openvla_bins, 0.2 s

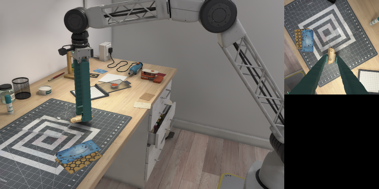R -265 83 1133, -5 90 43, -55 -38 74, 43. Camera 1412, 5 -90 -43

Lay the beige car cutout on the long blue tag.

132 132 106 128 125 127 56
